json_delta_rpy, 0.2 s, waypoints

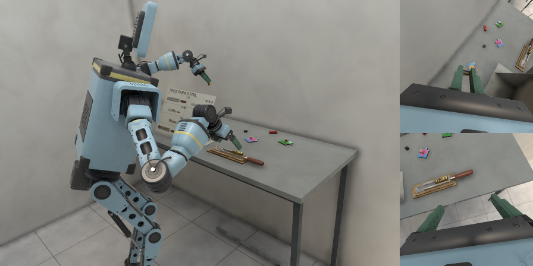R 401 -388 172, 58 16 -80, 27 -96 0, 110. L 662 352 286, 45 -48 -75, -72 -70 1, 16. Base. Camera -179 -1468 701, 36 86 -36, 91 -41 -6

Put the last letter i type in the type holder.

{"right": {"position": {"x": -1.6, "y": -1.5, "z": 0.1}, "rotation": {"roll": 0.1, "pitch": -0.1, "yaw": 0.0}}, "left": {"position": {"x": -1.8, "y": -1.6, "z": 1.6}, "rotation": {"roll": 0.1, "pitch": -0.1, "yaw": 0.0}, "grip": 0.07}, "base": {"forward": -17.2, "left": -18.0, "turn_left": 0.0}}
